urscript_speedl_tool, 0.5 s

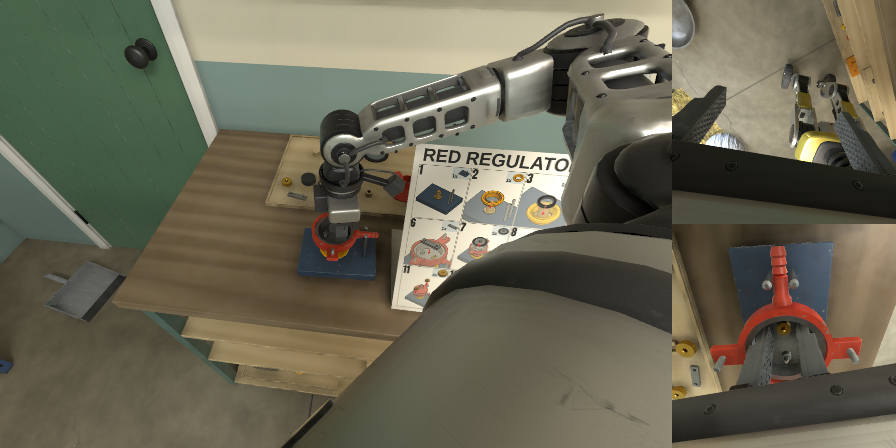R 8 457 354, -1 100 0, 10 0 -99, 24. L -375 95 -65, 0 100 0, 76 0 65, 110. Base. Head -41 51. Camera 1343, 0 77 63, 100 0 0

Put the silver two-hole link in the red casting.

speedl(in_tool([0.000, 0.000, -0.024, 0.00, 0.00, 0.00]), a=5) # right
rq_move(217) # right
speedl(in_tool([0.000, 0.000, 0.000, 0.00, 0.00, 0.00]), a=5) # left
rq_move(0) # left
set_base([0.000, 0.000, 0.000])
set_head([0.00, 0.00])
